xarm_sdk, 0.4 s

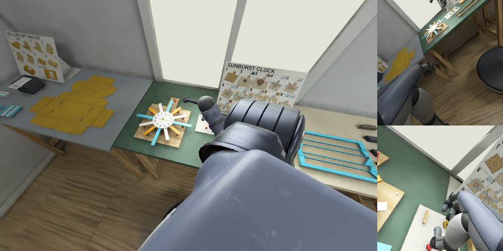R 319 -530 71, 1 0 -100, 25 -97 0, 21, tips 17 22 107, 17 73 108, 6 44 74, -10 40 66, -22 39 60. L 284 399 232, 0 0 -100, -35 94 0, 96, tips 15 29 113, 21 -122 113, 4 -123 115, -12 -123 111, -29 -118 91. Base. Head -54 55. Camera 93 -58 699, 34 -46 -82, -81 -59 0
right.set_servo_cartesian([318.9, -530.5, 71.2, -180.0, -0.6, 14.6])
right.set_gripper_position(189)
right.move_thumb(16.7, 21.8, 106.6)
right.move_index(16.7, 72.5, 107.9)
right.move_middle(6.1, 43.8, 74.3)
right.move_ring(-9.9, 39.8, 65.8)
right.move_little(-21.7, 38.7, 59.8)
left.set_servo_cartesian([283.6, 399.2, 232.1, -179.9, -0.1, -159.5])
left.set_gripper_position(850)
left.move_thumb(14.6, 28.9, 113.0)
left.move_index(21.2, -121.9, 113.5)
left.move_middle(4.2, -122.7, 114.8)
left.move_ring(-12.3, -123.4, 111.3)
left.move_little(-28.8, -118.2, 91.3)
base.move(0.0, 0.0, 0.0)
head.move(-53.8, 55.0)

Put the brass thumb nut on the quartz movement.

right.set_servo_cartesian([264.7, -572.3, 27.4, -180.0, 0.2, -8.2])
right.set_gripper_position(194)
right.move_thumb(16.7, 21.7, 106.6)
right.move_middle(6.6, 43.4, 73.8)
right.move_ring(-10.0, 39.8, 65.7)
right.move_little(-21.5, 38.6, 59.8)
left.set_servo_cartesian([283.6, 399.1, 231.9, -179.9, -0.1, -159.5])
left.move_thumb(14.7, 29.2, 112.8)
left.move_index(21.2, -122.4, 112.9)
left.move_middle(4.2, -123.1, 114.4)
left.move_ring(-12.4, -123.4, 111.3)
left.move_little(-29.2, -119.9, 90.0)
head.move(-53.7, 54.9)
